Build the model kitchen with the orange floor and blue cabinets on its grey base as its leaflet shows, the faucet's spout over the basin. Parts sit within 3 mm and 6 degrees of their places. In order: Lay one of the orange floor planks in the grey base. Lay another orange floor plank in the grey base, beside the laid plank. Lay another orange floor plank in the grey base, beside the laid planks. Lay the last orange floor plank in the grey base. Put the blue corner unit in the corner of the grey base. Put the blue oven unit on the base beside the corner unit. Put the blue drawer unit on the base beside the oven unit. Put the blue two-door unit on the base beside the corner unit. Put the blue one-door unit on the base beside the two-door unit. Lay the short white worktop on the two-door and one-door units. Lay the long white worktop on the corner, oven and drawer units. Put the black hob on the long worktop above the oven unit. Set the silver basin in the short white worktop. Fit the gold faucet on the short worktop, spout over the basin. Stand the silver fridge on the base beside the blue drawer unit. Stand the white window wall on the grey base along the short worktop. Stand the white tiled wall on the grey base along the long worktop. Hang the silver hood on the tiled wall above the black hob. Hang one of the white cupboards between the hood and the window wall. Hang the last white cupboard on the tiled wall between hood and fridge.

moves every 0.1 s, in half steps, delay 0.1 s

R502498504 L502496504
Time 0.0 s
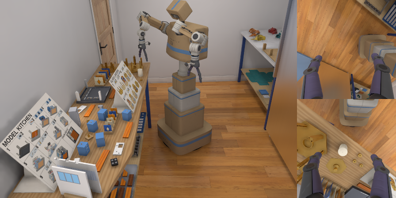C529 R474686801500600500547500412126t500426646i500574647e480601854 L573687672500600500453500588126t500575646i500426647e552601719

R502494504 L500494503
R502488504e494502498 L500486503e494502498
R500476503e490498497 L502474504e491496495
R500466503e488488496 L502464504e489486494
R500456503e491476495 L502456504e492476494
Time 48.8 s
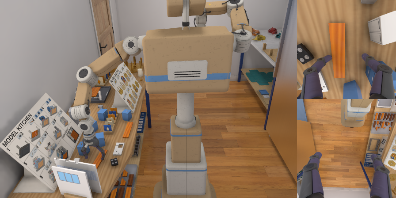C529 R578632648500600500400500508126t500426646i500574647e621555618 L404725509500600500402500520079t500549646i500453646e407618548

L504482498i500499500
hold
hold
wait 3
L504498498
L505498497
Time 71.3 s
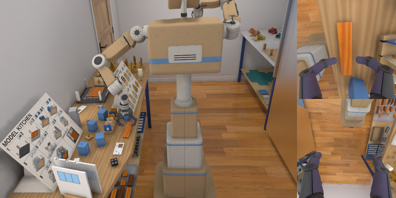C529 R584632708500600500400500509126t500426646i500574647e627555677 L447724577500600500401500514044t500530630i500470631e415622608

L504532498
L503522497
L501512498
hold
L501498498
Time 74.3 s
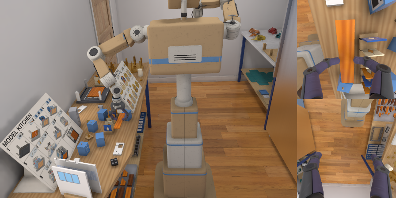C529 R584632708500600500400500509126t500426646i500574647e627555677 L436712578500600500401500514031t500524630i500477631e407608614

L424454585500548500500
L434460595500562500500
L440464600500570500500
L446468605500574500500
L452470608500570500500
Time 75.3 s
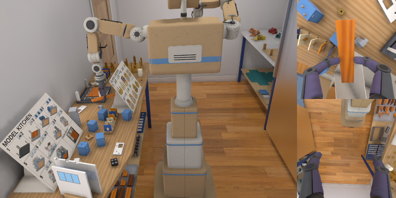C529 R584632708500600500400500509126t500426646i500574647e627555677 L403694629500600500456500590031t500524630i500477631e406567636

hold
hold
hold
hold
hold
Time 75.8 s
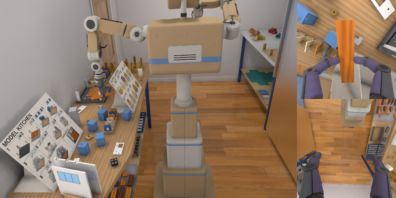C529 R584632708500600500400500509126t500426646i500574647e627555677 L402693633500600500460500592031t500524630i500477631e407567637

hold
L505496497
hold
L503496497
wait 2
B502501500
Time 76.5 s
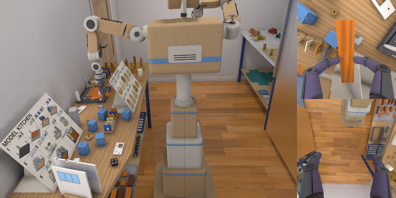C529 R584632708500600500400500509126t500426646i500574647e627555677 L402693633500600500460500592031t500524630i500477631e407566637

B509504500
B519508500
B528512499
B534515499
B539517499
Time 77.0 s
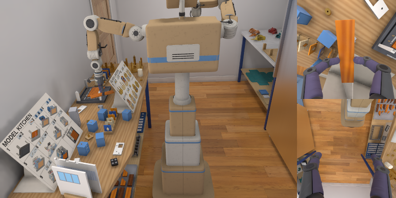C529 R581632716500600500400500509126t500426646i500574647e624555685 L399693641500600500461500592031t500524630i500477631e404567644

B539518500
B537517500
B532514499
B525510499
B515506500
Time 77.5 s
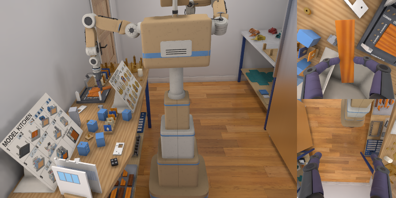C529 R575632736500600500400500509126t500426646i500574647e619555704 L392693661500600500461500592031t500524630i500477631e398566664

hold
hold
hold
hold
hold
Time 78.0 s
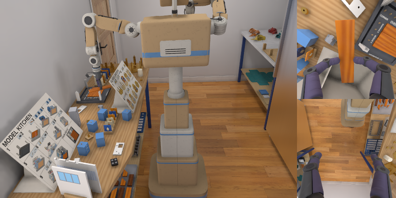C529 R574632737500600500400500509126t500426646i500574647e618555708 L392693663500600500461500592031t500524630i500477631e397566668

hold
hold
hold
L489500520500492500500
L476506550500480500500
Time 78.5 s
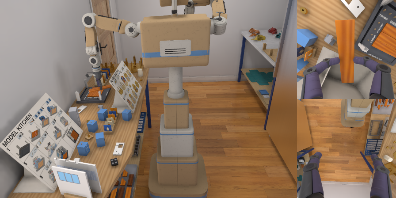C529 R574632738500600500400500509126t500426646i500574647e617555708 L392693664500600500460500592031t500524630i500477631e397566668

L463514581500464500500
L458522600500448500500
L462532611502434501500
L471540615500426503500
L485550614500424503500
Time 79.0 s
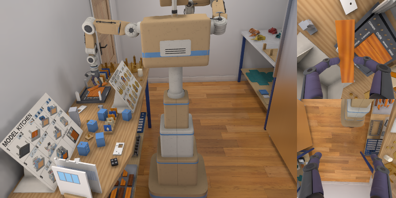C529 R574632738500600500400500509126t500426646i500574647e617555708 L382700688500600500425500567031t500524630i500477631e395575667

L503558602502426501500
L528570587500432500500
L545574572499444502500
L545562549499464502500
L533542526500480503500
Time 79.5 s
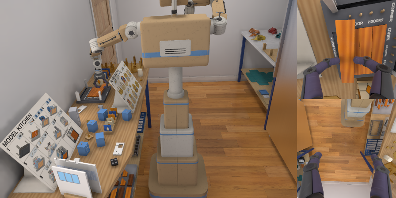C529 R574632738500600500400500509126t500426646i500574647e617555708 L386717712501600500401501514031t500524630i500477631e399611670

L519522508500490503500
hold
L503498497
hold
hold
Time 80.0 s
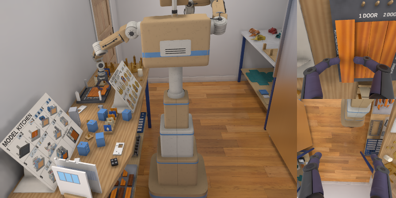C529 R574632738500600500400500509126t500426646i500574647e617555708 L389722714500600500400500508031t500524630i500477631e403618674

hold
hold
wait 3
L500494497t500492497i500514493
hold
hold
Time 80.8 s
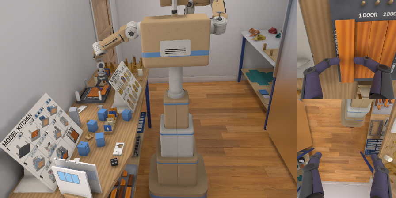C529 R574632738500600500400500509126t500426646i500574647e617555708 L388722714500600500400500508031t500524630i500477631e403618674

hold
hold
hold
hold
L505498497497500503500
L507502495498500506500
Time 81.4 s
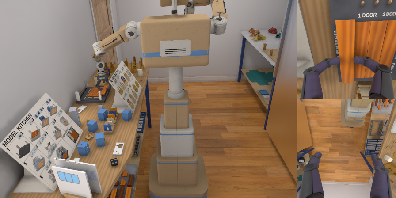C529 R574632738500600500400500509126t500426646i500574647e617555708 L388722714500600500400500508031t500525631i500478631e403618674

L508506496
L503508497
L500506497
L498502499500500500500
L501500498
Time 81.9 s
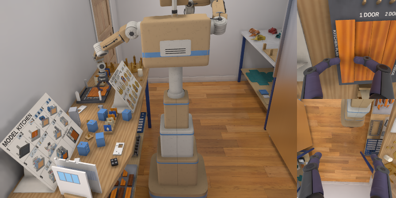C529 R574632738500600500400500509126t500426646i500574647e617555708 L389724714498600498400498508031t500525631i500478631e404620675

L503502497
L503502500
L503498503
L503496500503500500500
L503494497506500499500t500493497i500510496
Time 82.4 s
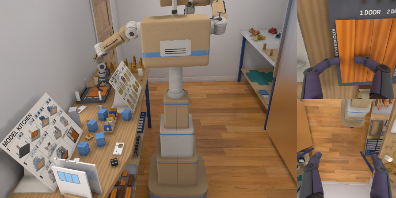C529 R574632738500600500400500509126t500426646i500574647e617555708 L388725715498600498400498508031t500525631i500478630e406621676

Lt500498499i500503499
Lt500501500i500499500
Lt500504500i500497500
Lt500506500i500494500
Lt500504500
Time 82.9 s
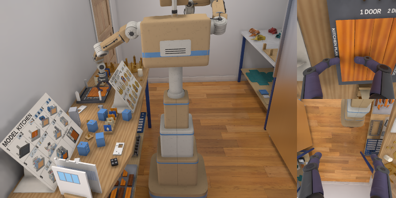C529 R574632738500600500400500509126t500426646i500574647e617555708 L388725715498600501400498508035t500527631i500476631e405620674

Lt500501499
hold
hold
hold
L503478497
L503460497
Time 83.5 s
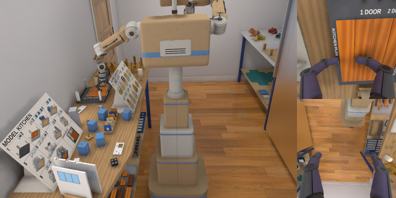C529 R574632738500600500400500509126t500426646i500574647e617555708 L389725715498600501400498508041t500529630i500472631e405620674

L501466496
hold
hold
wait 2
Lt500505506i500495506
Lt500518514i500481514
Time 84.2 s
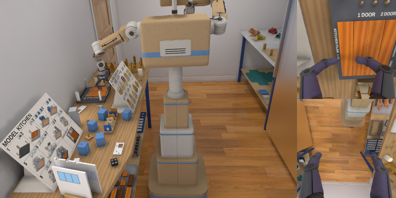C529 R574632738500600500400500509126t500426646i500574647e617555708 L388720715498600501400498508041t500529630i500472631e402616673

Lt500533516i500465516
Lt500533510i500462509
Lt500523503
Lt500514499i500488499
hold
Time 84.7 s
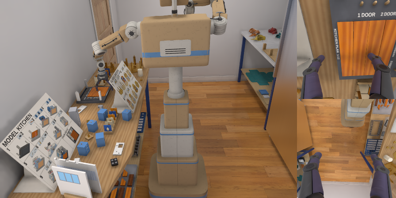C529 R574632738500600500400500509126t500426646i500574647e617555708 L388720715498600501400498508122t500568647i500429647e402616673

hold
L499482476502496501500t500495500i500506500
L495468449502488501500t500488500i500512500
L488456416500476500500t500488500i500511500
L487454395501468498500t500491499i500511499
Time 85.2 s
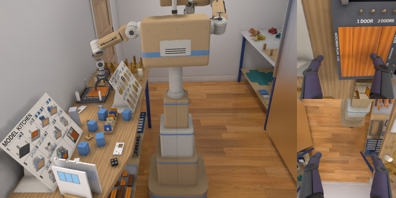C529 R574632738500600500400500509126t500426646i500574647e617555708 L387717710497600501400497504120t500569647i500432647e399612668

L490454382500462497500t500494500i500511500
Re493502502 L495458378501458496500t500495500i500511500e492374529
L497462379501460496500t500494500i500512500e504406534
L493464387501464496500t500493500i500512500e505444519
L494474408500476497500t500493500i500512500e504470511
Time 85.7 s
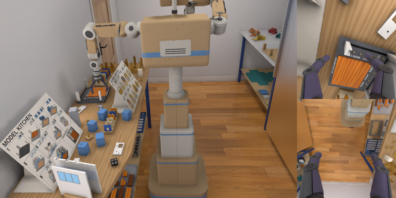C529 R574632738500600500400500509126t500426646i500574647e617555708 L385708682498600500404498471090t500556646i500450647e394583668

L496482438501486498500t500492500i500505500
L498490468t500492500i500505500
Lt500492500
Lt500492500
Lt500500499i500507499
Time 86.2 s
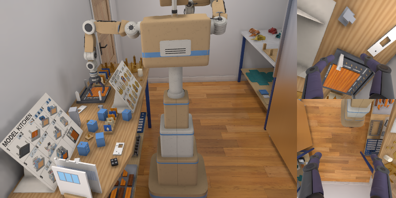C529 R574632738500600500400500509126t500426646i500574647e617555708 L384704668500600500409500459067t500544646i500461647e395578670

Lt500497500i500501500
Lt500495499i500506499
L503498497t500497500i500497500
hold
hold
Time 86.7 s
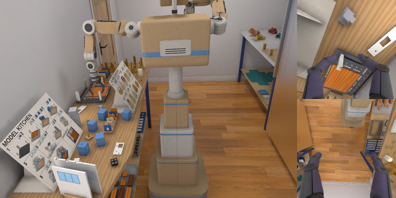C529 R574632738500600500400500509126t500426646i500574647e617555708 L384704668500600500409500459055t500537646i500466646e395578670

hold
L503498497
hold
B497498500
B489494500
B477487500
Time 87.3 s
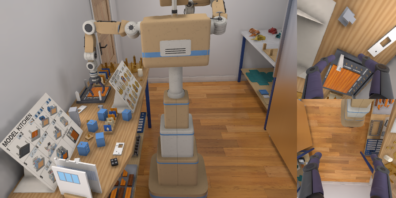C529 R574632738500600500400500509126t500426646i500574647e617555707 L384705667500600500409500460060t500538646i500462646e395578669

B464480500
B455475500
B449471500
B446469500
B446470500
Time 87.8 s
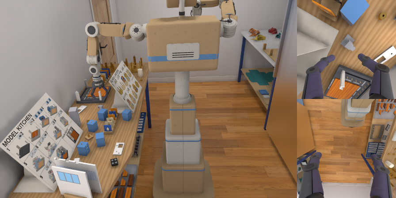C529 R585632714500600500400500509126t500426646i500574647e628555687 L395704644500600501409500460060t500538646i500462646e404578650

B449472500
B456476500
B467481500
B479488500
hold
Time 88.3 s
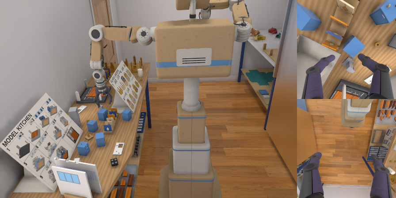C529 R595632691500600500400500509126t500426646i500574647e637555663 L405704621500600501409500460060t500538646i500462646e415578625

hold
hold
hold
L505494494
hold
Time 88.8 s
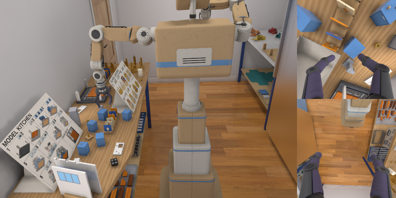C529 R595633692500600499400501509126t500426646i500574647e638555661 L405705621500600500409500460060t500538646i500462646e416578622

hold
hold
hold
hold
L528494481500490500500
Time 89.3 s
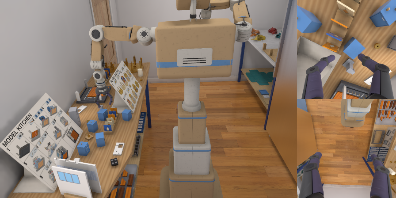C529 R595632691500600500400500509126t500426646i500574647e638555661 L405704621500600500409500460060t500538646i500462646e416578622

L556490465500476500500
L591494457500454500500
L614502461500438500500
L625510469500432500500
L620516478500434500500
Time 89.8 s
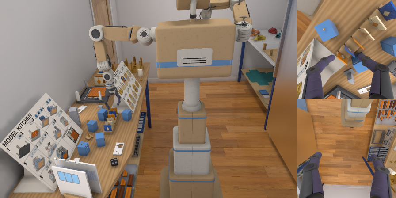C529 R595632691500600500400500509126t500426646i500574647e638555661 L425704613499600500429500430060t500538646i500462646e416578622

L594518488501452498500
L563516495501474498500
L534510496500488500500
hold
hold
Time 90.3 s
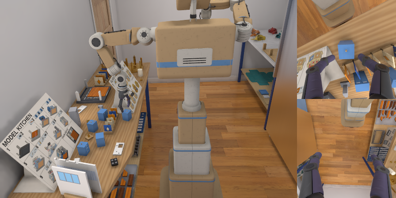C529 R595632691500600500400500509126t500426646i500574647e638555661 L443709611499600500454500411060t500538646i500462646e414588616

hold
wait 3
L501518496
L500538497
L501540498501500498500
L501526498
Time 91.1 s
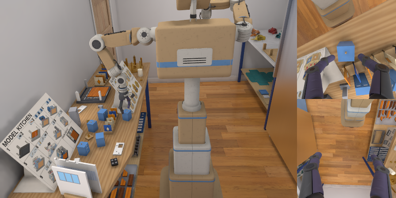C529 R595632691500600500400500509126t500426646i500574647e638555661 L442713611500600500453500412060t500538646i500462646e415592614

L503512497
hold
hold
Lt500494500i500506500
Lt500488500i500512500
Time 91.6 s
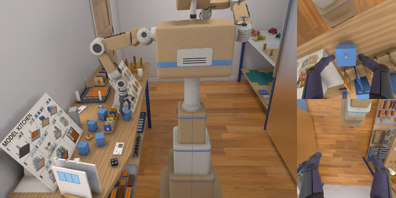C529 R595632691500600500400500509126t500426646i500574647e638555661 L442717611500600500453501412060t500538646i500462646e415596612

Lt500488500i500512500
Lt500498500i500504500
Lt500491497i500515496
Lt500482494i500527491
Lt500478492i500532488
Lt500479493i500531489
Lt500478493i500532488
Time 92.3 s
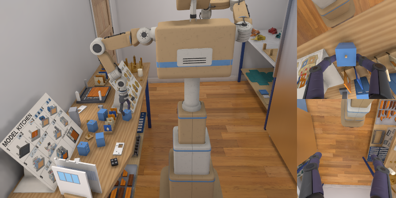C529 R595632691500600500400500509126t500426646i500574647e638555661 L442717611500600500453500412042t500529645i500470646e415596612

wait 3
L501486498
L501470498500504500500
L500452497500518500500
L497438497500534500500
L487428500500552500500
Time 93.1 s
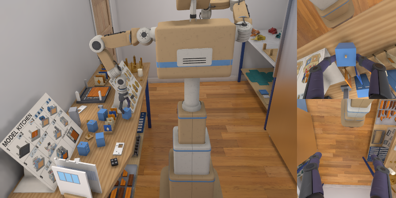C529 R595632691500600500400500509126t500426646i500574647e638555661 L442713611500600500451500413042t500528645i500470646e415591615

L474422500500566500500
L462430503500574500500
L455446502500574500500
L448458501500574500500
L440464501500576500500
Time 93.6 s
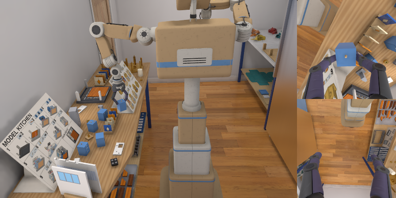C529 R595632691500600500400500509126t500426646i500574647e638555661 L435695612500600500410500456042t500528645i500470646e417572625

L438470501502574501500e516470525
L433474503502574501500
L426474502500574500500
L425474504500568500500
L436478500502550501500
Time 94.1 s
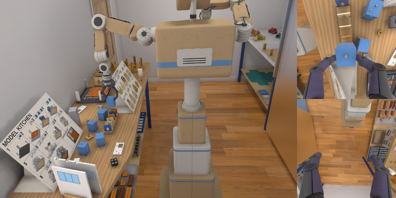C529 R595632691500600500400500509126t500426646i500574647e638555661 L417688613500600500402500522042t500528645i500470646e421564630

L453484501502532501500
L476490498500516503500
hold
hold
hold
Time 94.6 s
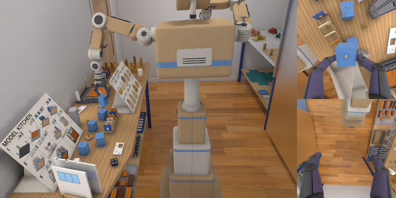C529 R595632691500600500400500509126t500426646i500574647e638555661 L406685614500600500412500547042t500528645i500470646e421563631

B501501500
B505503500
L501496498 B511505500
B517508500
B523511500
